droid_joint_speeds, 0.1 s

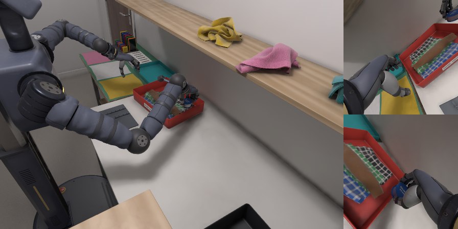R joints 49 19 -37 82 40 -70 3, 667 -91 923, 8 5 -100, 85 51 10, 34, tips 15 22 124, 21 71 125, 4 72 125, -13 66 121, -27 68 109. L joints 85 67 -93 135 38 -71 77, 487 230 983, 17 0 -99, -99 0 -17, 73, tips 15 -3 125, 21 -91 125, 4 -91 125, -13 -91 122, -27 -91 109. Torso joints 696. Base. Camera 154 -889 1588, 37 69 -62, 89 -47 1

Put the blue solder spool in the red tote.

[0.21, -0.26, -0.07, -0.51, 0.03, 0.17, -0.24, 0.80, 0.000, 0.000, 0.000, 0.000, 0.000, 0.000, 0.000, 0.000, 0.000, 0.000, 0.000, 0.000, 0.000, 0.000, 0.000, 0.00, 0.00, 0.00, 0.00, 0.00, -0.01, 0.00, 0.24, 0.000, 0.000, 0.000, 0.000, 0.000, 0.000, 0.000, 0.000, 0.000, 0.000, 0.000, 0.000, 0.000, 0.000, 0.000, 0.000, 0.000, 0.000, 0.00]
